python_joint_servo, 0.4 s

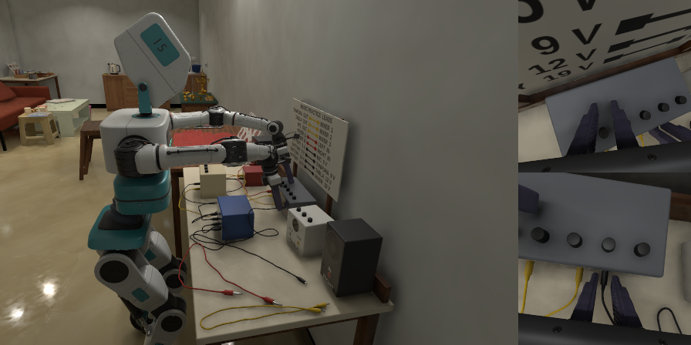R joints 95 5 -111 67 88 -66 63, 591 -7 51, 27 1 -96, 3 -100 -1, 23. L joints 93 20 -99 56 100 -64 26, 676 113 119, 29 -25 -93, -17 -96 21, 23. Torso joints 318. Base. Camera 236 -1223 696, 19 91 -36, 98 -19 4
right.servo_j([1.651, 0.087, -1.929, 1.169, 1.543, -1.144, 1.094])
right.gripper.move(0.023)
left.servo_j([1.631, 0.358, -1.725, 0.969, 1.745, -1.109, 0.450])
left.gripper.move(0.023)
torso.move(0.318)
base.move(0.000, 0.000, 0.000)

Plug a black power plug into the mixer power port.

right.servo_j([1.679, 0.103, -1.921, 1.212, 1.546, -1.170, 1.120])
left.servo_j([1.629, 0.361, -1.718, 0.972, 1.750, -1.117, 0.447])
